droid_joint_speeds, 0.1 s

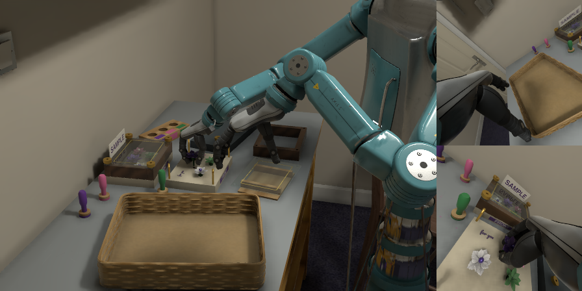R joints 49 23 -60 70 12 -75 81, 582 -227 833, 0 0 -100, 82 -58 0, 17, tips 15 30 124, 24 60 125, 6 63 125. L joints 44 43 -32 123 37 -98 45, 478 233 1056, 0 0 -100, -100 0 0, 96, tips 15 12 123, 21 -106 124, 4 -106 125. Torso joints 376. Base. Camera 609 1219 1547, -6 -91 -42, -100 7 -1

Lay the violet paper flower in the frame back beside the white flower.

[-0.05, -0.03, -0.01, -0.08, -0.08, 0.13, 0.06, 0.82, 0.000, 0.000, 0.000, 0.000, 0.000, 0.000, 0.000, 0.000, 0.000, 0.00, 0.00, 0.00, 0.00, 0.00, 0.00, 0.00, 0.00, 0.000, 0.000, 0.000, 0.000, 0.000, 0.000, 0.000, 0.000, 0.000, 0.000, 0.000, 0.000, 0.00]
